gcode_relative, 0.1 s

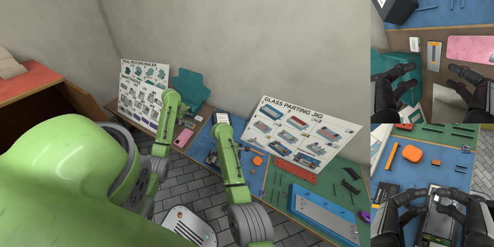R 484 -37 47, 14 -48 -87, -96 -27 -1, 12, tips 18 -14 130, 18 14 130, -18 15 130, -18 -15 130. L 551 344 113, 43 0 -90, -90 0 -43, 59, tips 18 37 138, 18 -37 138, -18 -38 138, -18 38 138. Base. Camera 98 44 696, 54 35 -76, 54 -84 0

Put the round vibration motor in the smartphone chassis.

T1 G91 G1 X5.4 Y3.0 Z1.0 A0.7 B0.6 C5.6 S9.6
T1 M100 (thumb) 0.0 2.3 -1.1
T1 M100 (index) 0.0 -3.4 -1.6
T1 M100 (middle) 0.0 -3.4 -1.6
T1 M100 (ring) 0.0 3.5 -1.6
T2 G91 G1 X0.0 Y0.0 Z0.0 A0.0 B0.0 C0.0 S58.8
